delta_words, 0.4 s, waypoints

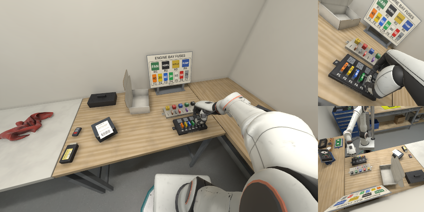R 253 552 437, 0 100 0, -22 0 97, 8, tips 22 49 176, 22 93 178, 9 64 89, -14 61 80, -31 60 72. Base. Camera 641, 0 69 72, 100 0 0

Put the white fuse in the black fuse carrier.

R down 2 away 1 tipnear 1 close 8t503525491i504473491m500499500r500500500l501500501
